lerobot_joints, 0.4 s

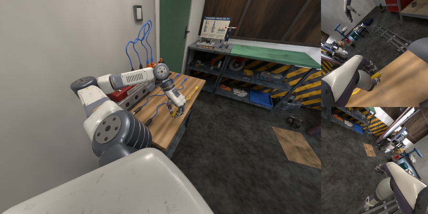R joints 76 34 -61 109 51 -98 61, 574 -116 138, 0 0 -100, 100 0 0, 96, tips 15 -12 123, 21 106 124, 4 106 125, -13 107 122, -28 104 102. L joints 113 111 -107 125 113 -75 -47, 320 390 70, -4 1 -100, -49 87 2, 12, tips 16 -33 124, 22 -60 125, 4 -60 125, -12 -55 121, -28 -56 109. Torso joints 565. Base. Head 64 43. Camera 86 74 482, 32 65 -69, 90 -44 0
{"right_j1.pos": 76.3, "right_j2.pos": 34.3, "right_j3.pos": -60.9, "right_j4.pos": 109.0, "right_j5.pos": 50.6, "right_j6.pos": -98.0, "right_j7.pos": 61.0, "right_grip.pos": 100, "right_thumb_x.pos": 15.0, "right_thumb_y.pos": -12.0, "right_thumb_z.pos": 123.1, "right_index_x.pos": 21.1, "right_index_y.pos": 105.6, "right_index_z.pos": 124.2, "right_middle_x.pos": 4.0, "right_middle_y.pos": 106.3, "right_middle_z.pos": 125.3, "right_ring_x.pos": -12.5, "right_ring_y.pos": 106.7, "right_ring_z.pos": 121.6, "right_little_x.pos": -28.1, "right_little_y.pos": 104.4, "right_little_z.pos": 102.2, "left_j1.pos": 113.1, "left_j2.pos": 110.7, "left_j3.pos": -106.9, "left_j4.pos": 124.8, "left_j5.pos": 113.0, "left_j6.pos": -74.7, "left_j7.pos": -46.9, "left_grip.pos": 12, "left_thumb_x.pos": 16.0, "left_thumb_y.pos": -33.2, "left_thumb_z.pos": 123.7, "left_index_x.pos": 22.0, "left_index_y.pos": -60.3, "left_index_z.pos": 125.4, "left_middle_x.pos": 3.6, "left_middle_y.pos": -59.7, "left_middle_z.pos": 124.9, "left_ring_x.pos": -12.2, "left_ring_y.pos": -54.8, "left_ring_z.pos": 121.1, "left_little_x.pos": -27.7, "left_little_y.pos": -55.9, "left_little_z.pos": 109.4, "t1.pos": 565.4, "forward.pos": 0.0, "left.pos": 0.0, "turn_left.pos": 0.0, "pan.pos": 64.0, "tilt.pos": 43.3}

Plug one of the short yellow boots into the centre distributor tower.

{"right_j1.pos": 76.2, "right_j2.pos": 34.3, "right_j3.pos": -60.9, "right_j4.pos": 109.0, "right_j5.pos": 50.6, "right_j6.pos": -98.0, "right_j7.pos": 61.0, "right_grip.pos": 100, "right_thumb_x.pos": 14.9, "right_thumb_y.pos": -12.0, "right_thumb_z.pos": 123.1, "right_index_x.pos": 21.1, "right_index_y.pos": 105.6, "right_index_z.pos": 124.3, "right_middle_x.pos": 3.9, "right_middle_y.pos": 106.3, "right_middle_z.pos": 125.3, "right_ring_x.pos": -12.6, "right_ring_y.pos": 106.7, "right_ring_z.pos": 121.6, "right_little_x.pos": -28.1, "right_little_y.pos": 104.3, "right_little_z.pos": 102.2, "left_j1.pos": 112.0, "left_j2.pos": 107.2, "left_j3.pos": -98.4, "left_j4.pos": 124.4, "left_j5.pos": 101.2, "left_j6.pos": -82.3, "left_j7.pos": -43.8, "left_grip.pos": 0, "left_thumb_x.pos": 18.5, "left_thumb_y.pos": -63.3, "left_thumb_z.pos": 110.6, "left_index_x.pos": 20.3, "left_index_y.pos": -42.2, "left_index_z.pos": 118.2, "left_middle_x.pos": 4.2, "left_middle_y.pos": -50.1, "left_middle_z.pos": 120.7, "left_ring_x.pos": -11.7, "left_ring_y.pos": -51.1, "left_ring_z.pos": 119.6, "left_little_x.pos": -27.8, "left_little_y.pos": -56.5, "left_little_z.pos": 109.4, "t1.pos": 565.5, "forward.pos": -0.1, "left.pos": 0.1, "turn_left.pos": 0.0, "pan.pos": 64.0, "tilt.pos": 43.3}
